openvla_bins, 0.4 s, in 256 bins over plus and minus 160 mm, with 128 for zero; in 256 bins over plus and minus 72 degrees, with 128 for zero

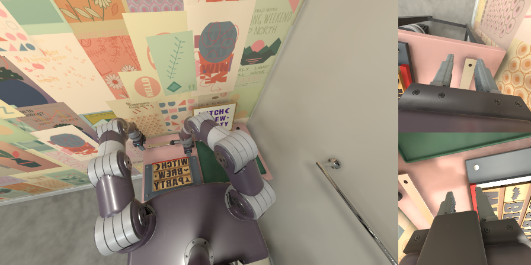R -77 136 924, -1 56 83, 20 81 -55, 42. L -405 97 958, -2 55 84, -21 -82 53, 42. Base. Head -12 54. Camera 902, 0 -58 -81

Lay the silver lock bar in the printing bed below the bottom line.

128 63 181 129 127 129 114 140 118 138 128 128 128 114 128 128 128 128 128
